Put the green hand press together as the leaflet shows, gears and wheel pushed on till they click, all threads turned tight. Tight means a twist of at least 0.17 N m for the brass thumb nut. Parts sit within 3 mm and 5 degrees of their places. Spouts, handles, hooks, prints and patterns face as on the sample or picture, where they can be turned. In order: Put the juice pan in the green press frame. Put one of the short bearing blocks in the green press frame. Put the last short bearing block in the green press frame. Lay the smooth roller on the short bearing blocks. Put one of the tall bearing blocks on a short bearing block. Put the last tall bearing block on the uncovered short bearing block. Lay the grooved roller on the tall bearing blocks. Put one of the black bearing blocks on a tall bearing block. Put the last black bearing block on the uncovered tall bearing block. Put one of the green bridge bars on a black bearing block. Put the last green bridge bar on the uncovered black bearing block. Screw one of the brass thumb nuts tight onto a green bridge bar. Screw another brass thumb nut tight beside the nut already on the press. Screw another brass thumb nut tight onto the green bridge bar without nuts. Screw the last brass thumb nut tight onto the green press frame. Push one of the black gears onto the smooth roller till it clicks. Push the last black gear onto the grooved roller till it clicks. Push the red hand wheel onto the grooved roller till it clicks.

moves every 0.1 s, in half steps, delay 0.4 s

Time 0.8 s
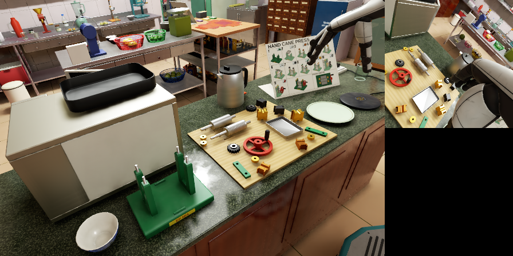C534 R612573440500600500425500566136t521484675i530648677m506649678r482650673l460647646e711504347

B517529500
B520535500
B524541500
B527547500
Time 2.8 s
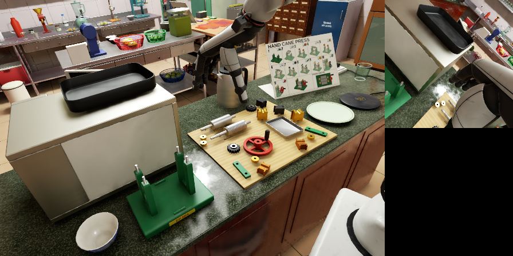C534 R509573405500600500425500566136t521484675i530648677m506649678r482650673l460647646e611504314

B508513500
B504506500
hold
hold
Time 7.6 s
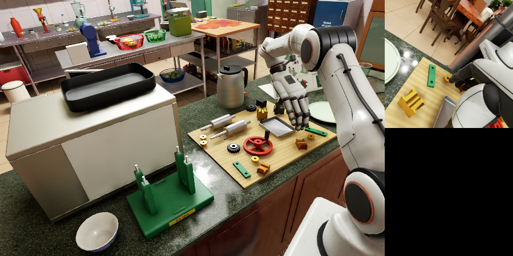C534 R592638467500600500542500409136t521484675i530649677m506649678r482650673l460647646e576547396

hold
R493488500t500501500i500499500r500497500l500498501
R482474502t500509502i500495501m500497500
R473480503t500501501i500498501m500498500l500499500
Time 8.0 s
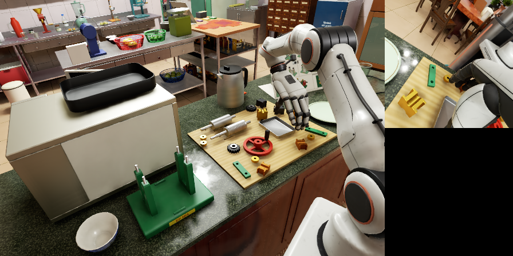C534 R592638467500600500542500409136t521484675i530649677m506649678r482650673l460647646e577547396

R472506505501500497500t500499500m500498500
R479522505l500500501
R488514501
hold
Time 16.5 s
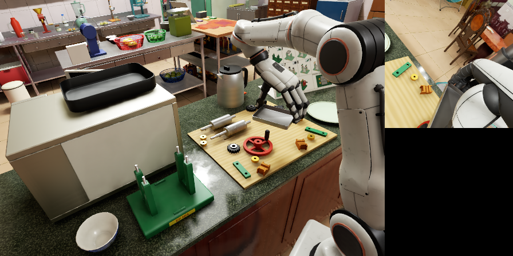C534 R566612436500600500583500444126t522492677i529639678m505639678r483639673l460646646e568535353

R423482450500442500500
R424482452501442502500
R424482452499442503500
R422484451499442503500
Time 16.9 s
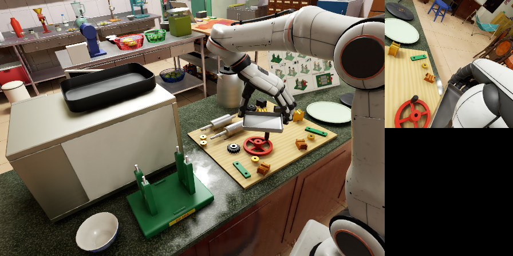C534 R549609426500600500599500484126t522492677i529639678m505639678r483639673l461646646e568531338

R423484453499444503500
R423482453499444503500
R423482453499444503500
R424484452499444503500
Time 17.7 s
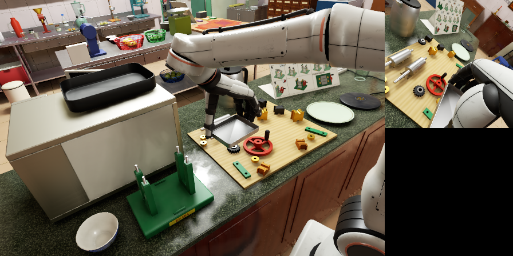C534 R515602406501600501576499565125t521492677i530639678m506639678r482639673l461646646e577528320

R423482453498444504500
R424482455498444504500
R425482456498444504500
R423482453499442503500
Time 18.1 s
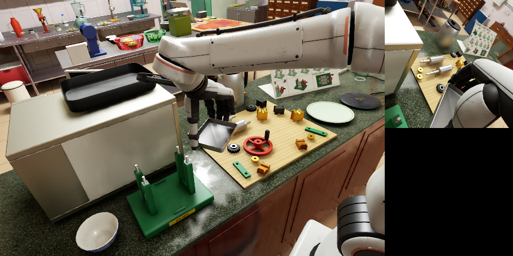C534 R498599395501600501540499592125t521492677i530639678m506639678r482639673l461646646e581528318

R423486453499442503500
R425494456498444504500
R433506461498450504500
R444516467498458504500
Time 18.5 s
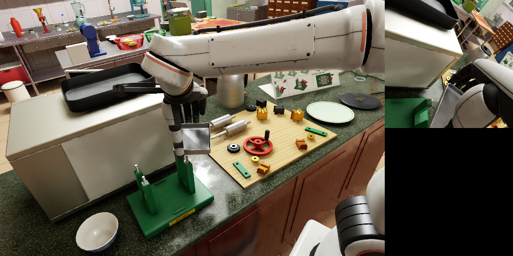C534 R481596385501600500497500600126t521492677i530639678m506639678r482639673l461646646e583528317

R467524483498476504500
R488526496499492506500
R501516502
R504504502499500503500
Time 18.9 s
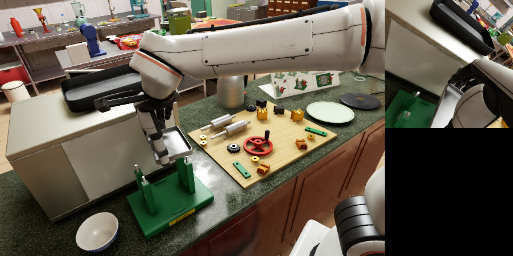C534 R463596374502600501453500588126t521492677i530639678m506639678r482639673l461646646e581528318

hold
hold
hold
hold
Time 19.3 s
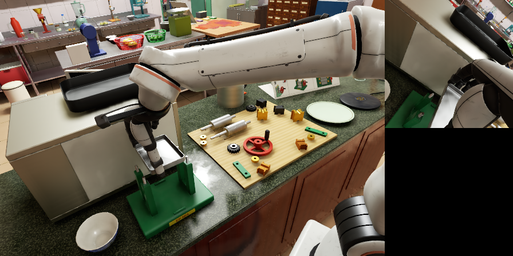C534 R460600372500600500446500584126t521492677i530639678m506639678r482639673l461646646e581528318

R502498503
R503498505
hold
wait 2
R503506501501500497500
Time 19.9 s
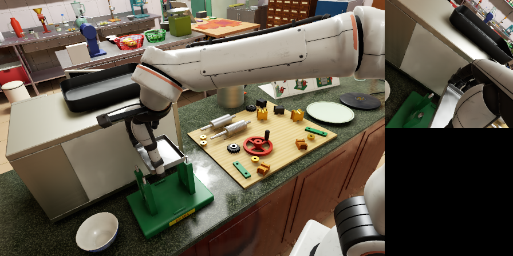C534 R460600373499600500446500584126t521492677i530639678m506639678r482639673l461646646e581528318

R504518502
R501530502
R501540502
R503556501
R503568501
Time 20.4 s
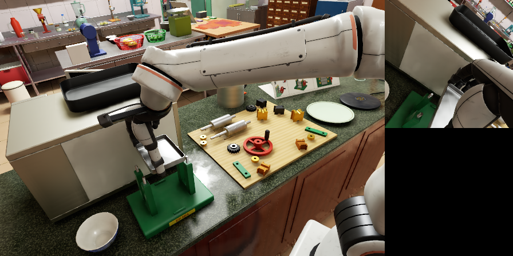C534 R460602373500600500446500584126t521492677i530639678m506639678r482639673l461646646e580528318

R503574501
R503574501
R503576501
R503574501
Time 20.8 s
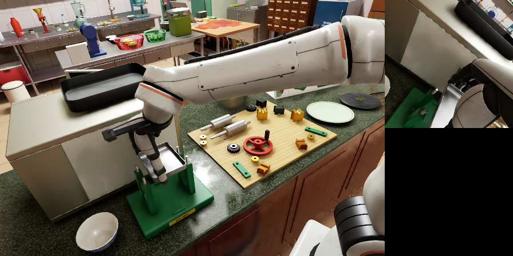C534 R460610373501600500446500584126t521492677i530639678m506639678r482639673l461646646e579528318

R503566501
R503556501
R502540499
R502524499
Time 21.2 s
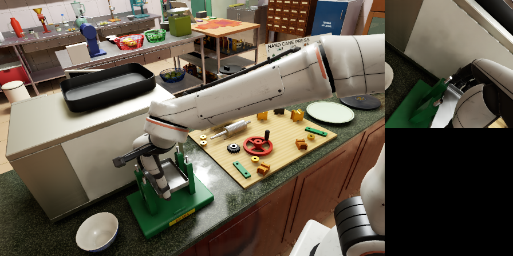C534 R460627373501600500446500584126t521492677i530639678m506639678r482639673l461646646e575528320

R503508501
hold
hold
hold
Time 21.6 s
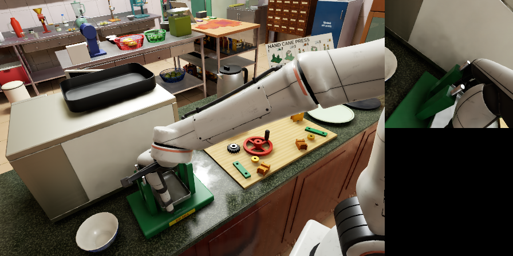C534 R460640373501600500446500584126t521492677i530639678m506639678r482639673l461646646e570528321

R502504499502500499500
R500510500
R500514500502498499500
R500512500
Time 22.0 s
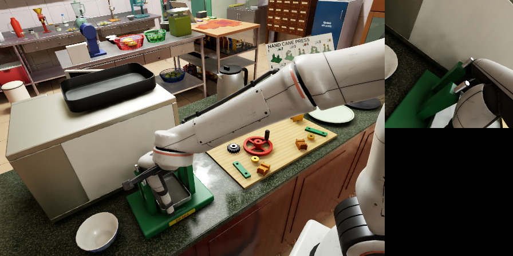C534 R460641373500600500446500584126t521492677i530639678m506639678r482639673l461646646e569528321

R500510500
hold
hold
Rt501521503m499492501r500496501
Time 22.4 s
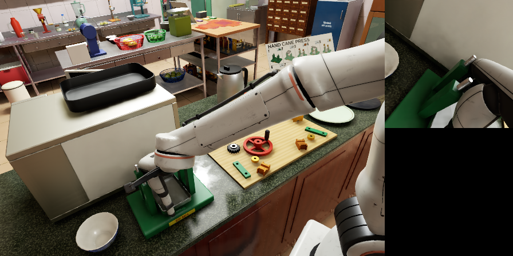C534 R460643373500600501445499583126t521492677i530639678m506639678r482639673l461646646e569528322

R500498500500500500500
hold
hold
hold
R503498501500500500500t499521503r500498500
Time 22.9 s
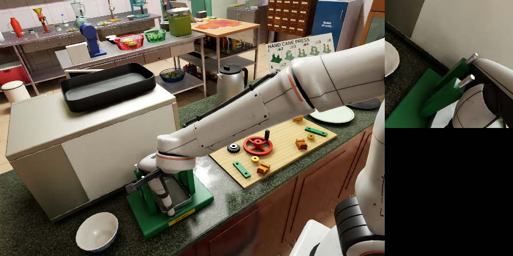C534 R460644373499600500445499583126t521492677i530639678m506639678r482638673l461646646e568528322

hold
hold
R500498500
Rt499520503i500488502m500493500
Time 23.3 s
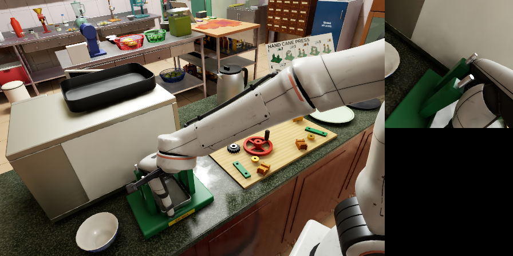C534 R460644373499600500444499583126t522492677i530639678m505638678r482638673l461646646e569528322

Rt499509502i500494501m500497500r500499500
Rt501500500i500501500m500501500r500501500
Rt500499500
Rt500499500i500502500m500502500r500502500
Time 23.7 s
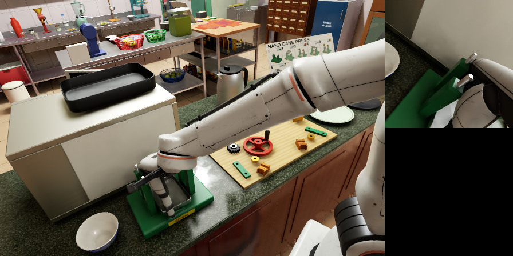C534 R460644373498600500444499583126t522492677i530639678m505638678r482638673l461646646e569528322

Rt500499500i500502500m500502500r500503500
Rt500498499i500503500m500504500r500504500
Rt500496499i500504500m500507500r500508500
Rt500495498i500504499l500501500
Rt500495498i500503499
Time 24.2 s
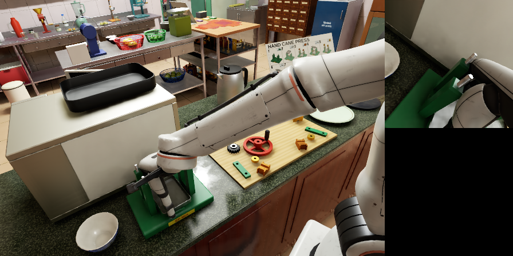C534 R460644373498600500444499583131t522489677i530641678m505640678r482640673l461646646e569528322

hold
Rt500499500
Rt500501501
hold
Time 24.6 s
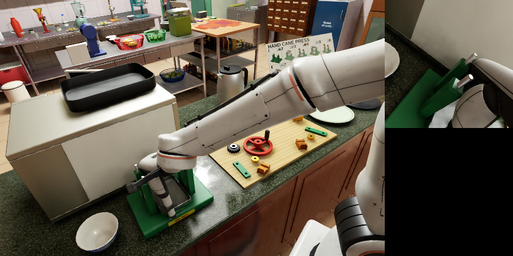C534 R460644374498600500444499583136t522485675i530646678m505647678r482648673l460647646e569528322

Rt500502501
hold
hold
hold
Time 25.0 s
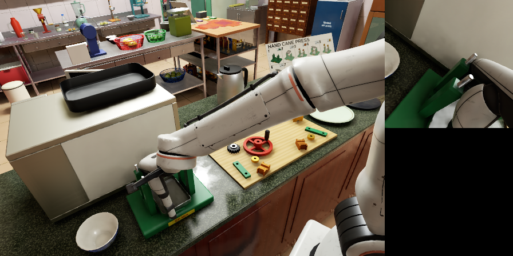C534 R460644373499600500444499583136t521483675i530647677m505648678r482648673l461645647e569528322

hold
hold
R501500497502502496500
R499500498
R499498498502502496500
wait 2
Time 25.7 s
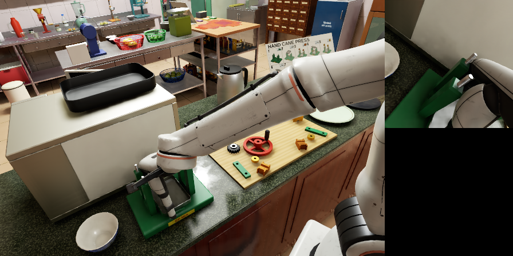C534 R460644374499600500444499583136t522485675i530647677m505648678r482648673l461645647e569528322

R500484500t500508502i500493501m501498500r500498499l500497502
R500462500t500513502i500488501m501492500r500493499l500492504
R500426500t500515501i500486501m500489500r500489500l500491505
R500398500t500511500i500489500m500489500r500487500l500493503
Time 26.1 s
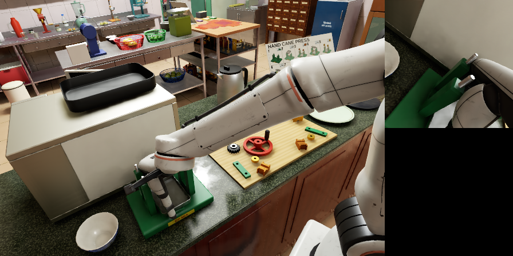C534 R460644373500600501445499584136t521484675i530647677m505648678r482648673l461645647e568528322

R500376500t500509500i500489500m500489500r500487500l500492503
R502374499t500510500i500490500m500489500r500488500l500490503
R503370501t500510500i500489500m500489500r500488500l499489501
R511376505497496499500t500509500i500489500m500488500r500488500l499492499
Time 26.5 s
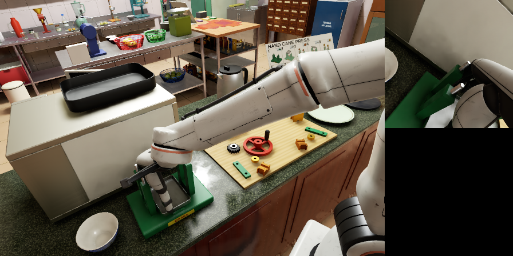C534 R460636373501600501446499584118t521498677i530635678m506640678r482641672l461637651e571528321

R545410520493490497500t500509500i500489500m500488500r500488500l499494498
R583446538491484497500t500508500i500488500m500488500r500488500l500493499
R602482547489480495500t500509500i500488500m500487500r500488500l500488500
R603506549489478495500t500509500i500488500m500487500r500488500l500487500
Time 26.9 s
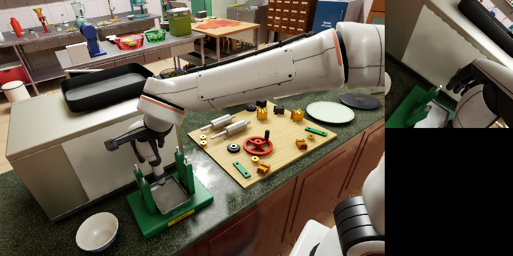C534 R460609373501600502446499584091t521510677i530621678m506625678r482624673l462621657e579528318

R596522546491480497500t500510500i500494500m500489500r500495500l500494500
R595528545492482496500t500511500i500497500r500495500l500497500
R594530543492482496500t500504499i500496499m500498499
R590530541492482496500t501512497i500492498m500496498
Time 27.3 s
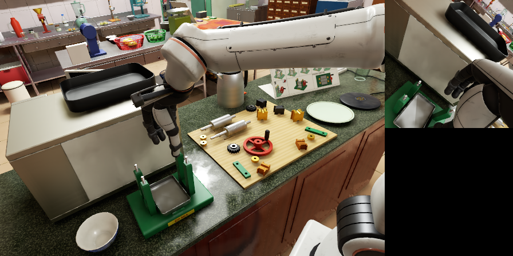C534 R475596379503600496437505577065t521521677i530605678m506609678r482608673l461609655e590528313

R594530543494482494500t500502500i500499500m500499500
R594530543495480496500t500508499i500499500m500498500
R594532543495480496500t499497501i500504501m500502501
R597534543498480497500m500501500
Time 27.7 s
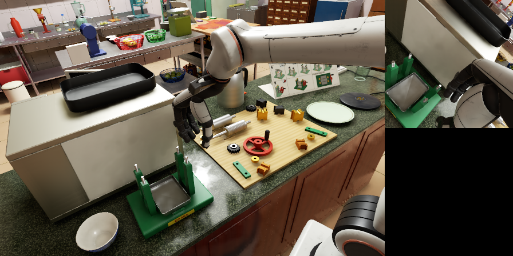C534 R495602388506599489426512567044t521533677i530597678m506598678r482599673l461602655e593530305

R602536545499478498500t500496501
R606536547499478498500
R606538547502478499500
R609538547503478501500
